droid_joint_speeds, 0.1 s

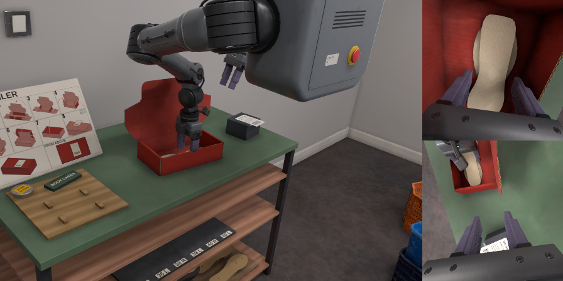R joints 90 58 -101 102 -63 13 -131, 487 -251 240, 3 38 -93, 100 -7 0, 40. L joints 73 1 -113 72 -63 -9 -113, 434 -17 39, 0 0 -100, -100 9 0, 69. Torso joints 461. Base. Camera -555 872 707, 63 -65 -42, -68 -73 9

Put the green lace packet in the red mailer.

[-0.01, 0.01, 0.00, 0.03, 0.00, -0.01, 0.01, 0.57, 0.35, 0.42, 0.22, 0.76, -0.32, 0.03, 0.28, 0.26, 0.000, 0.000, 0.000, 0.00]
